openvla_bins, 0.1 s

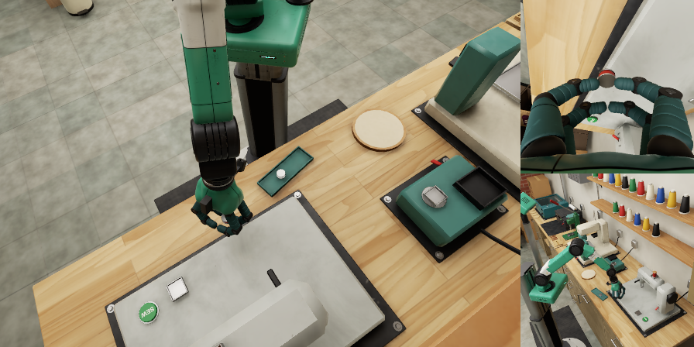R -86 113 673, -5 68 73, 88 38 -29, 18, tips 18 -17 131, 18 17 131, -18 9 128, -18 -9 128. Camera 747, -8 -49 -87

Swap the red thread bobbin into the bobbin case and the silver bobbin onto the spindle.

115 141 123 128 128 129 6 128 128 128 128 128 128 128 128 128 128 128 128
